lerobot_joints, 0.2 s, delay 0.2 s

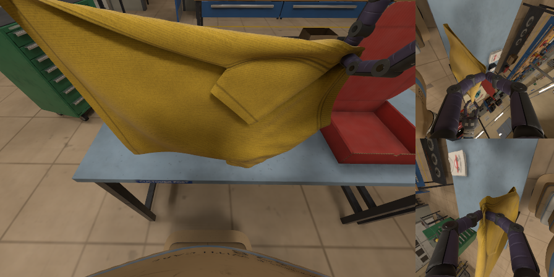R joints 170 32 -96 125 -78 38 8, 316 -186 391, 57 7 -82, -82 2 -57, 0, tips 0 -10 144, 0 7 143. L joints 168 55 -93 116 -76 43 -5, 316 219 458, 55 -47 -69, 82 15 55, 0, tips 0 9 144, 0 -5 144. Torso joints 423. Base. Head 0 52. Camera 101 1 485, 61 0 -79, 0 -100 0
{"right_j1.pos": 169.6, "right_j2.pos": 31.8, "right_j3.pos": -95.6, "right_j4.pos": 124.8, "right_j5.pos": -78.1, "right_j6.pos": 38.4, "right_j7.pos": 8.0, "right_grip.pos": 0, "right_thumb_x.pos": 0.0, "right_thumb_y.pos": -9.7, "right_thumb_z.pos": 144.0, "right_index_x.pos": 0.0, "right_index_y.pos": 6.7, "right_index_z.pos": 143.3, "left_j1.pos": 168.2, "left_j2.pos": 54.7, "left_j3.pos": -92.7, "left_j4.pos": 116.1, "left_j5.pos": -75.7, "left_j6.pos": 42.8, "left_j7.pos": -4.6, "left_grip.pos": 0, "left_thumb_x.pos": 0.0, "left_thumb_y.pos": 9.0, "left_thumb_z.pos": 144.1, "left_index_x.pos": 0.0, "left_index_y.pos": -5.4, "left_index_z.pos": 143.7, "t1.pos": 422.9, "forward.pos": 0.0, "left.pos": 0.0, "turn_left.pos": 0.0, "pan.pos": -0.1, "tilt.pos": 52.0}

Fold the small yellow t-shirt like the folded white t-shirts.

{"right_j1.pos": 169.6, "right_j2.pos": 31.8, "right_j3.pos": -95.6, "right_j4.pos": 124.8, "right_j5.pos": -78.1, "right_j6.pos": 38.4, "right_j7.pos": 8.0, "right_grip.pos": 0, "right_thumb_x.pos": 0.0, "right_thumb_y.pos": 8.9, "right_thumb_z.pos": 133.6, "right_index_x.pos": 0.0, "right_index_y.pos": -19.5, "right_index_z.pos": 128.0, "left_j1.pos": 168.2, "left_j2.pos": 54.8, "left_j3.pos": -92.7, "left_j4.pos": 116.1, "left_j5.pos": -75.7, "left_j6.pos": 42.8, "left_j7.pos": -4.7, "left_grip.pos": 0, "left_thumb_x.pos": 0.0, "left_thumb_y.pos": -10.5, "left_thumb_z.pos": 133.3, "left_index_x.pos": 0.0, "left_index_y.pos": 21.2, "left_index_z.pos": 127.3, "t1.pos": 422.9, "forward.pos": -0.2, "left.pos": 0.0, "turn_left.pos": 0.0, "pan.pos": -0.1, "tilt.pos": 51.9}
